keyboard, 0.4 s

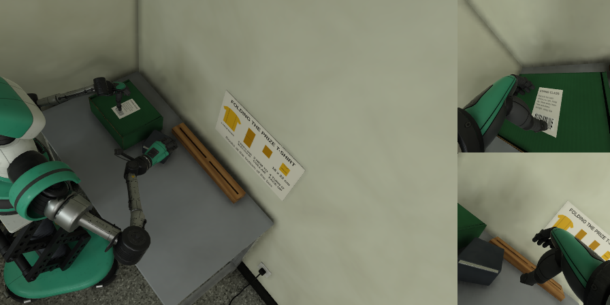R -20 1337 858, 35 81 47, 49 -59 64, 80, tips 15 -1 124, 22 94 125, 4 95 125, -13 95 121, -28 96 107. L -231 1383 1141, 16 99 -2, -20 2 -98, 80, tips 15 1 125, 21 -94 125, 4 -94 125, -13 -95 121, -28 -96 107. Base. Camera 1534, 16 82 54, 98 -19 0

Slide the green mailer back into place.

R> x1 L> a34 r2 s29 k1 q14 l5
